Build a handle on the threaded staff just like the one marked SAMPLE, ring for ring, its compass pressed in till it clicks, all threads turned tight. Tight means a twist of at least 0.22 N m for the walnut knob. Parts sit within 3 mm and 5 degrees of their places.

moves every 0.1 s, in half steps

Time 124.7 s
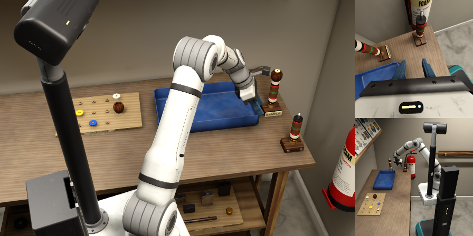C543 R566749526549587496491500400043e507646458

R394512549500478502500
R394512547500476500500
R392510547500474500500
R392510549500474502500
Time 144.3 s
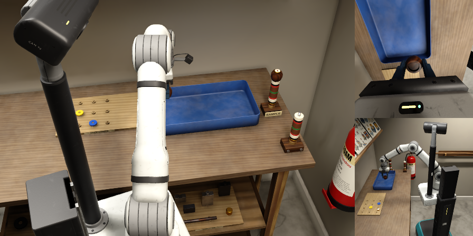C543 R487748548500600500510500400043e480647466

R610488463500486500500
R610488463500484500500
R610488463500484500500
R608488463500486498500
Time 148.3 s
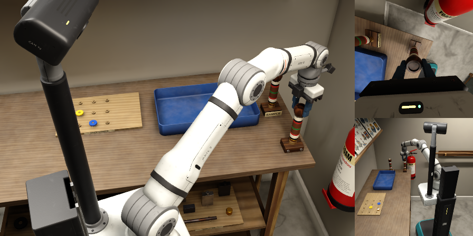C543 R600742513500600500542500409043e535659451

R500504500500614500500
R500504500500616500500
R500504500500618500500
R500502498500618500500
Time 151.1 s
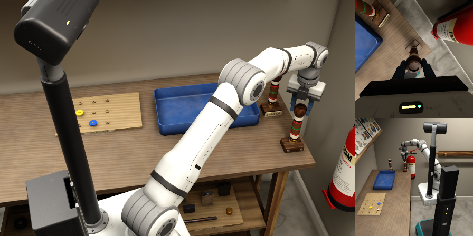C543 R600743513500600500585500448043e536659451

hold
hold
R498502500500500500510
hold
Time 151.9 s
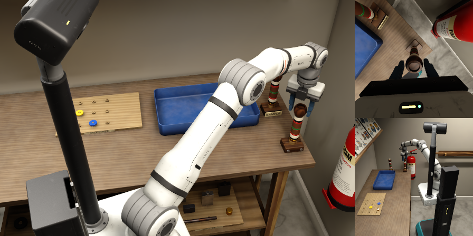C543 R600743514500600500585500447053e536659451

R500498498500410500500
R500498498500390500500
R500500500500386500500
R500500500500384500500
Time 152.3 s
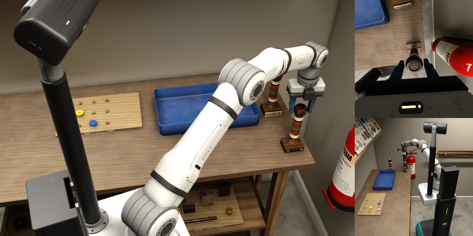C543 R600743513500600500599500515053e536659451

R500500500500384500500
R500498500500384500500
R500500500500384500500
R500500500500384500500
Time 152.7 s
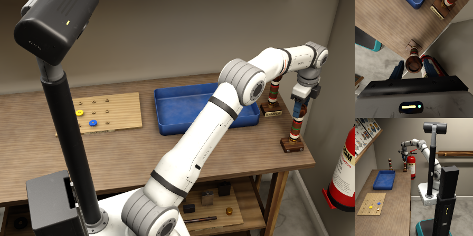C543 R600743513500600500555500584053e535659451

R498500500500384500500
R500498500500384500500
R500500500500384500500
R500500500500384500500
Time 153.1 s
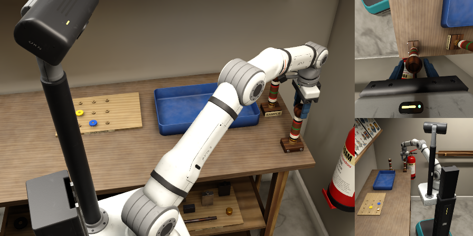C543 R600743514500600500475500597053e535659451

R500500498500384500500
R500498500500386500500
R500498500500386500500
R498500500500384500500
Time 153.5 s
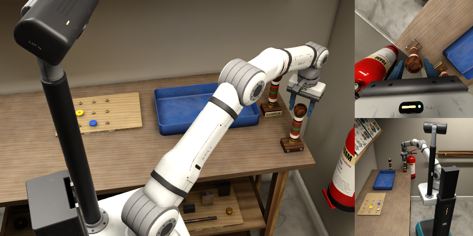C543 R600743513500600500412500547053e536659451

R498500500500384500500
R500500500500384500500
R500500500500384500500
R500500498500384498500
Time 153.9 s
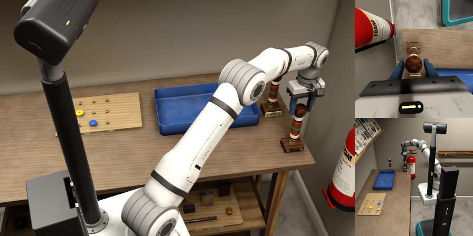C543 R600743514499600500403499476053e536660451

R500498498500384498500
R500498500500384500500
R500500502500384500500
R500500500500384500500
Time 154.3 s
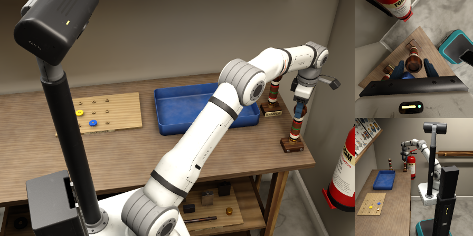C543 R600743514500600500462500408053e536660451

R498500498500384500500
R500498498500386500500
R500500500500392500500
R500500500500430500500
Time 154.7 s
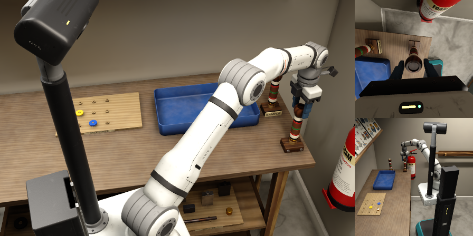C543 R600743513500600500541500409053e536659451

hold
hold
R500498500500500500460
R500498500500500500460
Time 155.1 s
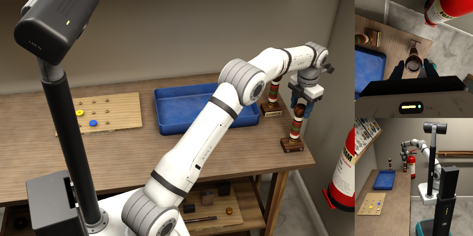C543 R600743513500600500552500414053e536659451

R500500500500500500460
R500500500500500500460
R500500500500500500490
R500500500500500500490
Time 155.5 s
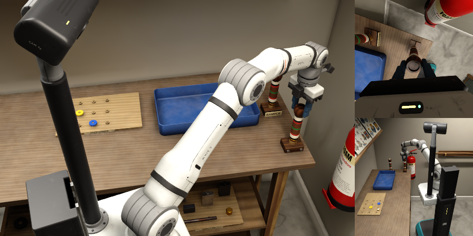C543 R600743513500600500552500414043e536660451

R500500500500508500490
R500500500500546500500
R500500500500588500500
R500500500500612500500
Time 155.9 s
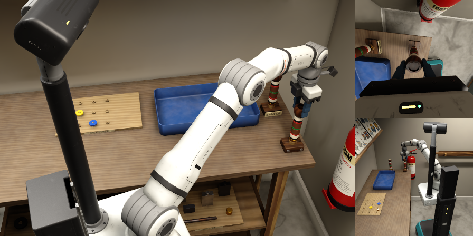C543 R600743513500600500523500403043e536660451

R500500500500616500500
R500500500500616500500
R500500498500616500500
R500500498500616500500
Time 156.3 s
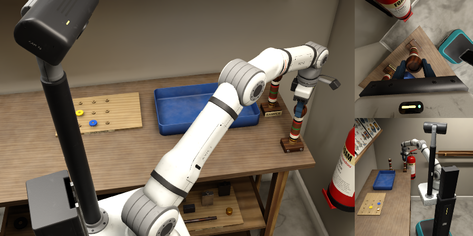C543 R600743514500600500443500418043e536659451

R500500498500616500500
R500500498500616500500
R498500498500616500500
R498500498500616500500
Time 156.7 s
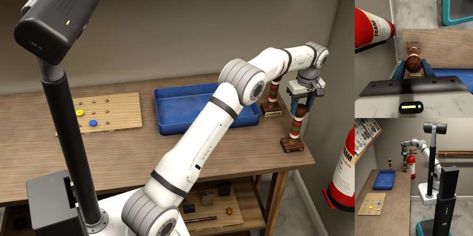C543 R600743514500600500403500477043e536659451

R498500498500616500500
R498500498500616500500
R498500498500616500500
R498500498500616500500
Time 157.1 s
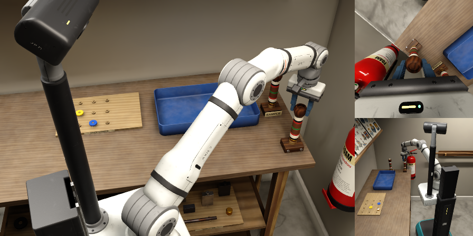C543 R600743514500600500417500556043e535659451

R498500498500614502500
R498500498500614502500
R498500498500616500500
R498500498500616500500
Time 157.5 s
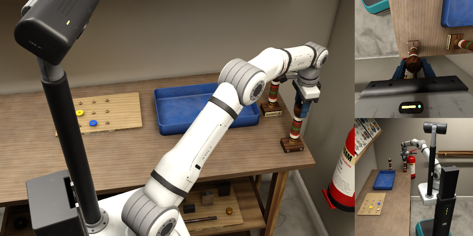C543 R601743514500600500496500600043e535659451

R498500498500616502500
R498502498500616502500
R498502498500616500500
R498502500500616500500
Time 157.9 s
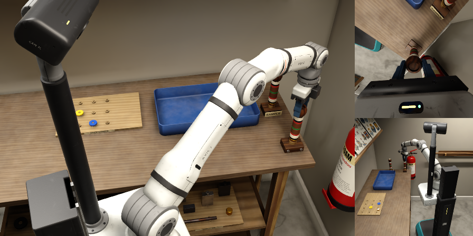C543 R601743513500600500564500577043e536659451

R498502500500616500500
R498502500500616500500
R498502500500616500500
R498502500500616500500
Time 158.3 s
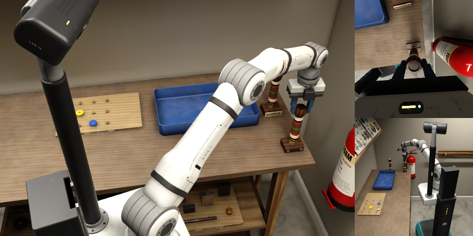C543 R600743513500600500600500494043e536660451

R498502500500608500500
R498502500500570500500
R498500500500528500500
hold
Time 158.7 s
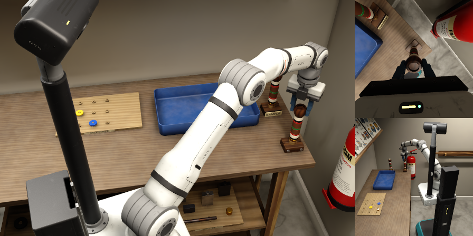C543 R600743513500600500584500445043e536660451

hold
R498500500500500500510
R498500500500500500509
hold
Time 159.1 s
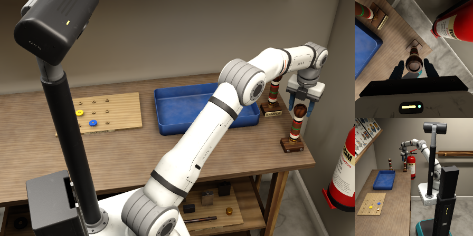C543 R600743514500600500584500445052e536660451

hold
R500500498500492500500
R500500500500452500500
R500500500500410500500
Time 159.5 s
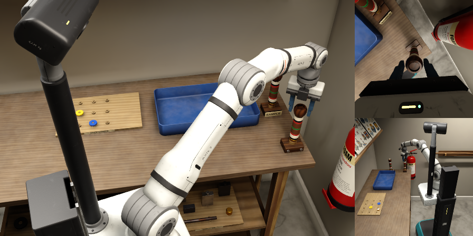C543 R600743513500600500594500465052e536659451

R500500500500390500500
R500500500500386500500
R500498500500384500500
R500498500500384500500
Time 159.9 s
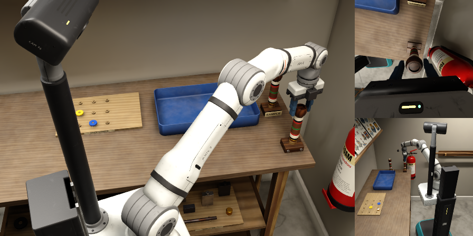C543 R600743514500600500589500545052e535659451

R500498498500384500500
R500500498500384502500
R500500500500384502500
R500500500500384500500
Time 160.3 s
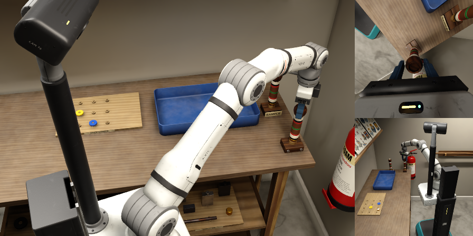C543 R600743513500600500527500596052e536660451

R500500500500384500500
R500498500500384500500
R500500500500384500500
R500500500500384500500
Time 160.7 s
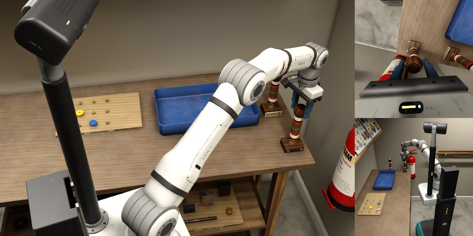C543 R600743513500600500446500584052e536660451

R498500500500384500500
R500500500500384500500
R500500500500386500500
R500498500500386500500
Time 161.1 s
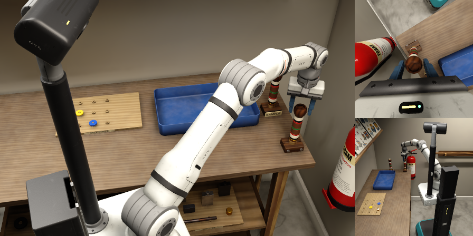C543 R600743514500600500402500518052e536660451

R498498500500384500500
R498500498500384500500
R500500498500384500500
R500500500500384500500
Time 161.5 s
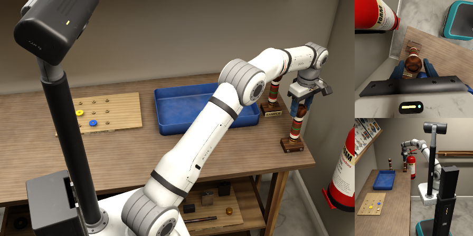C543 R600743513500600500421500439052e536660451

R500498500500384500500
R500500500502384500500
R500500500502384500500
R500500500500384500500
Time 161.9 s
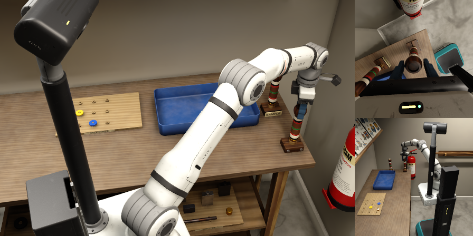C543 R600743513499600500492500400052e536659451

R500498500500384500500
R500498500500392500500
R500500498500432500500
R498500500500472500500
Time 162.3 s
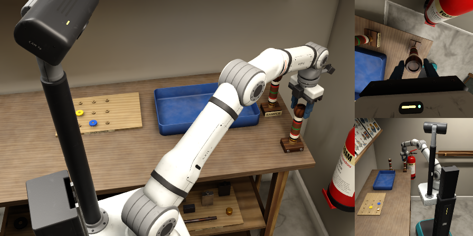C543 R600743513499600500551500414052e536660451

hold
R500498500500500500460
R500500498500502500460
R500500500500502500460
